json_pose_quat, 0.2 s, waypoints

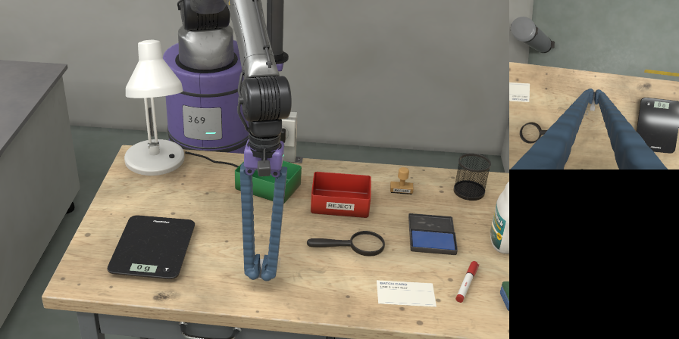R 897 285 964, 7 -1 -100, -1 -100 1, 3. Camera 2150 441 2074, -82 -11 -56, -13 99 0
{"arm": {"position": [0.897, 0.285, 0.964], "rotation": [0.005, 0.999, -0.002, 0.035], "gripper": 0.003}}

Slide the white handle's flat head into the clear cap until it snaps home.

{"arm": {"position": [0.898, 0.309, 0.953], "rotation": [0.002, 0.999, -0.011, 0.040], "gripper": 0.000}}
